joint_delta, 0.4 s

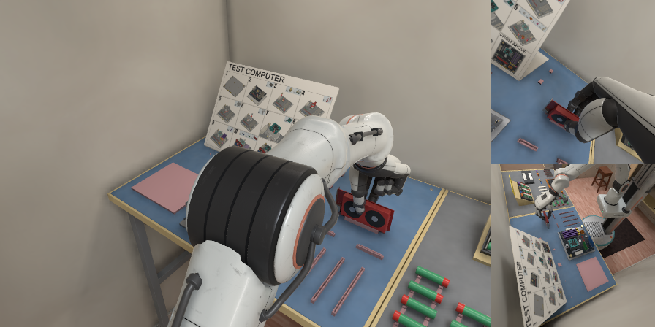R joints -21 36 77 -19 35 6, 775 283 70, 0 0 -100, 97 23 0, 10, tips 21 50 176, 34 82 178, 9 82 177, -14 58 83, -30 58 75. Torso joints 406. Base. Camera 136 -100 667, 49 67 -56, 79 -61 -4

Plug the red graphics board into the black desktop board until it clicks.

R500489488500526486490t504534486i497484493m499484492r499503497l500502497 B500500500
